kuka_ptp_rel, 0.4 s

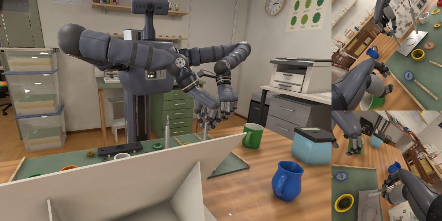R joints 105 36 -109 103 80 -45 33, 558 -57 169, 0 -1 -100, 75 66 0, 5, tips 15 37 124, 24 58 125, 6 57 124, -10 41 57, -22 42 51. L joints 107 52 -115 127 60 -50 58, 470 127 142, 0 -1 -100, -86 51 0, 27, tips 15 -26 124, 23 -68 125, 7 -68 125, -10 -40 66, -21 -39 60. Torso joints 592. Base. Camera 977 -500 411, -79 53 -31, 55 84 2

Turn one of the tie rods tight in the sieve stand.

R: PTP_REL {A1 1.88, A2 -8.56, A3 -1.13, A4 3.09, A5 -15.25, A6 -22.90, A7 50.91}
R: GRIP(0.0)
R: SET_thumb({thumb_x -0.1, thumb_y -2.8, thumb_z 0.4})
R: SET_index({index_x 0.4, index_y 2.1, index_z 0.1})
R: SET_middle({middle_x 0.1, middle_y 1.1, middle_z 0.0})
R: SET_ring({ring_x 0.0, ring_y 1.0, ring_z -0.5})
L: PTP_REL {A1 -0.06, A2 -0.02, A3 -0.03, A4 -0.02, A5 -0.09, A6 0.03, A7 0.04}
L: GRIP(27.0)
